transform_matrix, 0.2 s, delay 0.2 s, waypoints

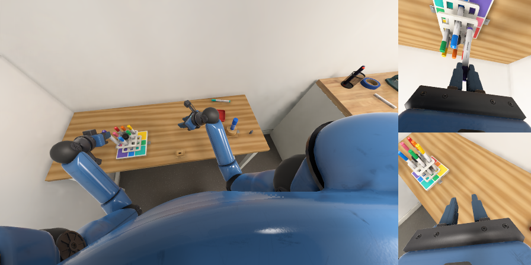R 530 -46 189, 50 50 -71, 71 -71 0, 34. L 535 340 224, 70 -9 -71, 12 99 0, 15. Base. Camera 95 -18 793, 50 -14 -86, -27 -96 0
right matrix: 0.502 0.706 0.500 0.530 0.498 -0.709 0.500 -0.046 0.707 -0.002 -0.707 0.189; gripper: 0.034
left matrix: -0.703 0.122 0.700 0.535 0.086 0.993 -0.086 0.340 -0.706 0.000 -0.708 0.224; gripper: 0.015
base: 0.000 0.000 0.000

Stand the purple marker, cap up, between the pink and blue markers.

right matrix: 0.499 0.712 0.495 0.531 0.503 -0.702 0.504 -0.047 0.706 -0.002 -0.708 0.189
left matrix: -0.702 0.122 0.701 0.536 0.077 0.992 -0.096 0.340 -0.708 -0.013 -0.706 0.213; gripper: 0.000
